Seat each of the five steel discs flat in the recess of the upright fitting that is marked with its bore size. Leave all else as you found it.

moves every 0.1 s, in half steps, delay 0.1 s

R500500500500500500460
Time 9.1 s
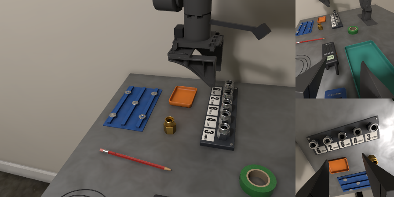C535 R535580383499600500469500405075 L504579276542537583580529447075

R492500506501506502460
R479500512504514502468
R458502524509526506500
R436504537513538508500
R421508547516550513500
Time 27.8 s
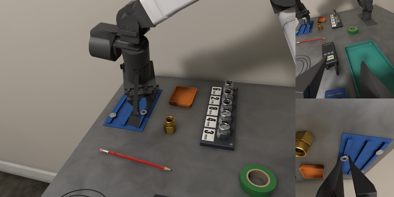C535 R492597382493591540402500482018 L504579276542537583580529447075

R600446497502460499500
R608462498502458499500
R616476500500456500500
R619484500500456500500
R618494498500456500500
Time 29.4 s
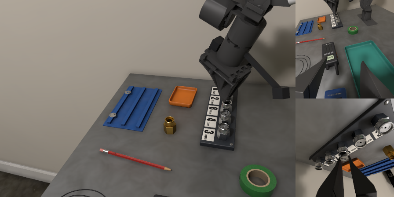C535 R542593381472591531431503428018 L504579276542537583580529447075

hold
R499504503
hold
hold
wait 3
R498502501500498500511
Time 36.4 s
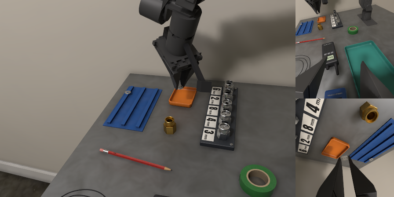C535 R520588390480590539415504447017 L504579276542537583580529447075

R612514507499472498500
R598520508500476500500
R581524507500480500500
R553522507
R531520506500494500500
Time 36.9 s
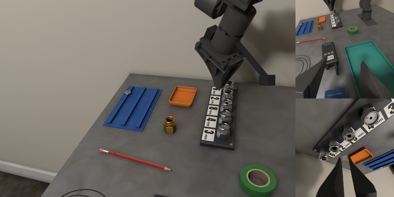C535 R543591391474591534427504432017 L504579276542537583580529447075

R513512505
R504506502
hold
hold
R497504502
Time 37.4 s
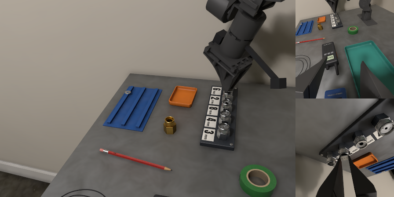C535 R546593392474591533428505431017 L504579276542537583580529447075

R498506504
hold
hold
R498502501
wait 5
R498502501501498502511
hold
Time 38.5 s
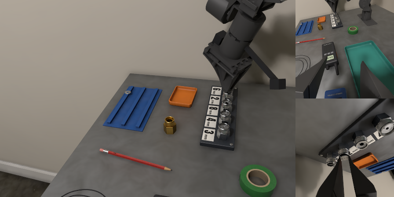C535 R546594392474591533428505431021 L504579276542537583580529447075

hold
hold
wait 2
R486488505500502500500
R471476511501504502500
R443468520501512502500
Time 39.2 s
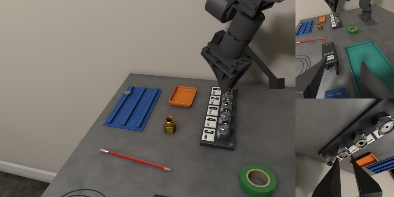C535 R544592393474590534427505431028 L504579276542537583580529447075

R418470525501518502500
R396476529501526502500
R388484529501530502500
R385492527501532502500
R388498524501532502500
